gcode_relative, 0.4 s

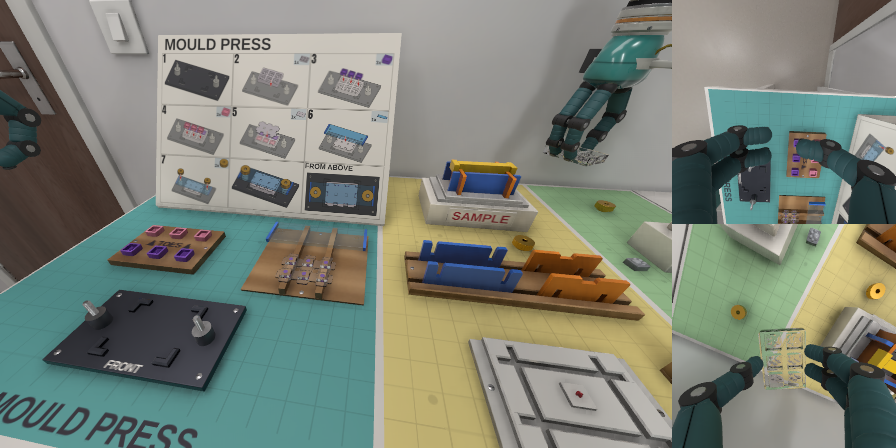R 521 -492 112, 1 0 -100, -17 99 0, 44, tips 0 -31 145, 12 30 147, -12 30 147. L 507 288 135, 0 0 -100, 94 -34 0, 23, tips 0 20 129, 12 -19 131, -12 -19 131. Base. Head -12 34. Camera 195 -18 241, 81 -17 -57, -20 -98 0

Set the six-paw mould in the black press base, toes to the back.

T1 G91 G1 X-22.1 Y96.4 Z29.1 A-0.1 B0.0 C9.6 S29.6
T2 G91 G1 X0.0 Y0.0 Z0.0 A0.0 B0.0 C0.0 S23.0
